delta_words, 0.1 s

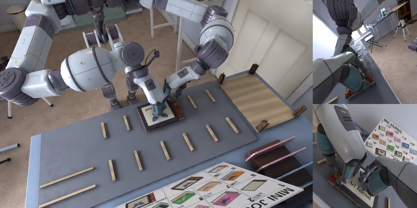R -18 601 430, 1 100 0, 50 0 -87, 0, tips 21 49 152, 33 69 154, 8 68 153. L 60 598 494, -10 99 -4, 94 11 33, 3, tips 22 -44 153, 34 -77 156, 8 -58 149. Base. Camera 1449, -2 80 60, 100 3 0

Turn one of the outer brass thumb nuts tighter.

R left 1 down 14 tipleft 1t501502499i500499500m500500500 L right 1 down 2 near 1 tipaway 0 open 12t499507499i500494499m500487502 B500500500
